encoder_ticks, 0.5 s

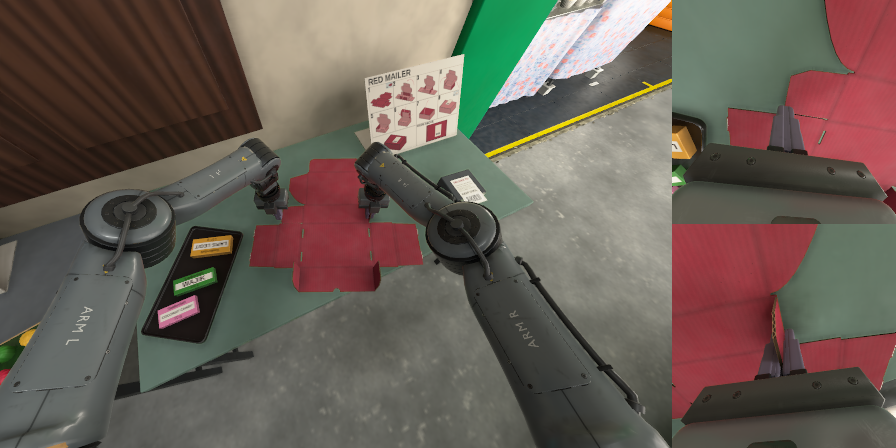R joints 83 -3 -125 30 -65 25 -50, 641 -119 29, 0 0 -100, 1 -100 0, 6. L joints 87 13 -120 49 -65 18 -50, 628 199 42, -1 0 -100, 1 -100 0, 0. Torso joints 418. Base. Head 0 62. Camera 224 0 732, 47 0 -88, 0 -100 0
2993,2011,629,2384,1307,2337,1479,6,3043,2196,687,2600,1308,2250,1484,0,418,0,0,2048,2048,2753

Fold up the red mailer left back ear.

2994,2011,629,2385,1308,2336,1480,0,3026,2176,664,2530,1321,2279,1452,0,418,0,0,2048,2048,2753
